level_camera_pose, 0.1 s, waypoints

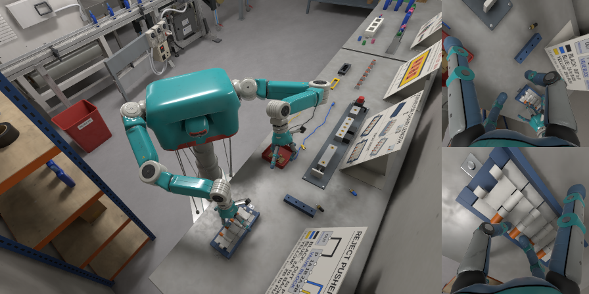R -54 965 398, 13 98 -12, -62 -1 -79, 22, tips 0 -18 124, 93 0 111, 0 18 123, -91 0 112. L 184 793 588, 14 92 -38, 77 -34 -54, 46, tips 0 29 123, 94 0 110, 0 -30 123, -96 0 108. Camera 995, -8 76 64, 99 11 0
R487741349513598488438499421022t500500500i500500500m500500500r500500500 L546698397514592462577466446046t500500500i500500500m500500500r500500500

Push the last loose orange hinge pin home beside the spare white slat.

R486741349513598488438499421023t500501500i501500499r495500497 L546698397514592462577466446047i502500498m500501501
